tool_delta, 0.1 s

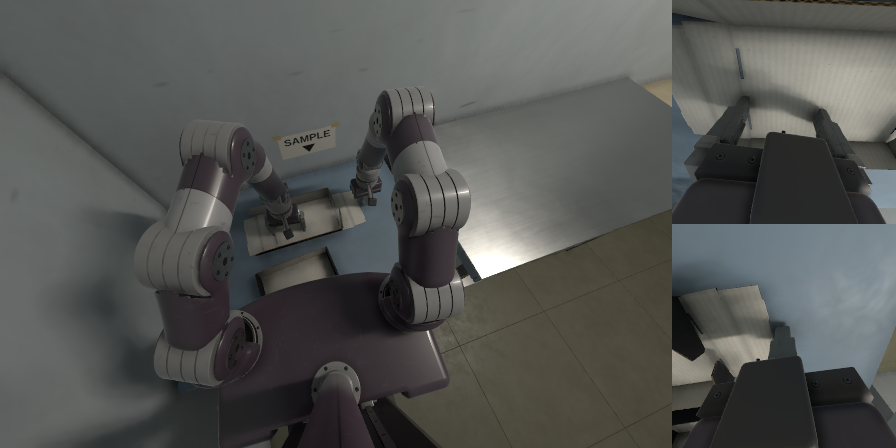R 100 753 484, 2 100 0, 95 -2 31, 0. L -166 758 374, 0 100 0, 99 0 17, 94. Base. Camera 771, 0 89 46, 100 0 0

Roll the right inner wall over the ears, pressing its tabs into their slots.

R501501509499500500501 L500498510502499501501 B500500500
